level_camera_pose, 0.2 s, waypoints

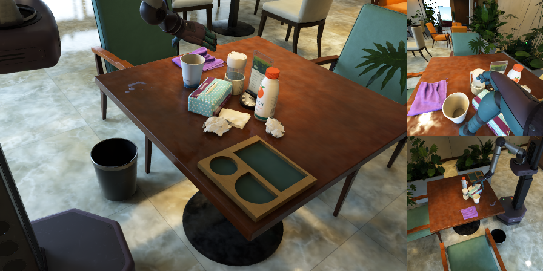R -3 455 1107, 3 82 58, 99 -11 10, 96, tips 15 -20 119, 21 110 121, 4 112 121, -13 114 117, -28 111 97. Base. Camera 1402, 4 61 79, 100 -7 0
R499614527503582558599489510096t500500500i500500500m500500500r500500500l500500500 B500500500

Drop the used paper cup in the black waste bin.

R499623535506584555599489505096t500513504i500494502m500497501l500501500
